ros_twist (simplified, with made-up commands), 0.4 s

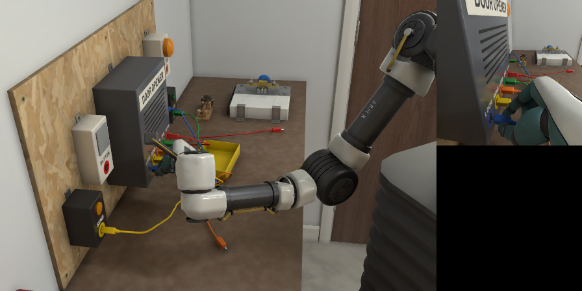R 491 -453 126, 37 -60 -71, -66 -70 25, 0, tips 16 35 124, 17 57 127, 7 44 63, -10 43 56, -22 41 51. Base. Camera 749 445 700, -36 -79 -49, -91 42 -2

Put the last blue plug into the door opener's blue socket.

twist: {linear: {x: 0.012, y: -0.007, z: 0.004}, angular: {x: 0.10, y: 0.13, z: 0.26}}
gripper: {position: 0.000}
thumb: {thumb_x: 0.000, thumb_y: 0.000, thumb_z: 0.000}
index: {index_x: 0.001, index_y: -0.003, index_z: -0.002}
middle: {middle_x: 0.000, middle_y: 0.002, middle_z: 0.000}
ring: {ring_x: 0.000, ring_y: 0.000, ring_z: 0.000}
little: {little_x: 0.000, little_y: 0.000, little_z: 0.000}
cmd_vel: {linear: {x: 0.000, y: 0.000}, angular: {z: 0.000}}
